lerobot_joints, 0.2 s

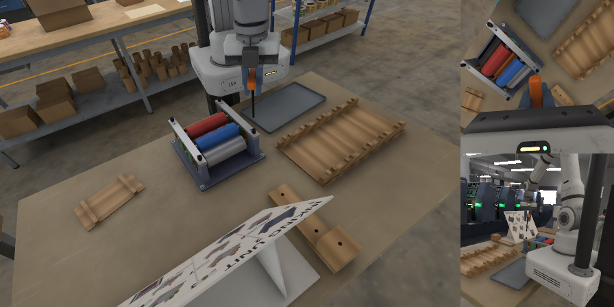R joints 11 9 126 0 46 -162, 442 -77 245, -1 0 -100, 48 88 -1, 17. Torso joints 603. Base. Camera 893 -272 552, -66 17 -73, 35 93 -9
{"j1.pos": 11.4, "j2.pos": 9.2, "j3.pos": 125.6, "j4.pos": -0.3, "j5.pos": 45.6, "j6.pos": -162.3, "grip.pos": 15, "t1.pos": 603.2, "forward.pos": 0.0, "left.pos": 0.0, "turn_left.pos": 0.0}

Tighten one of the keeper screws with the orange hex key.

{"j1.pos": 11.4, "j2.pos": 9.9, "j3.pos": 125.9, "j4.pos": -0.3, "j5.pos": 44.6, "j6.pos": -162.2, "grip.pos": 0, "t1.pos": 603.2, "forward.pos": 0.0, "left.pos": 0.0, "turn_left.pos": 0.0}
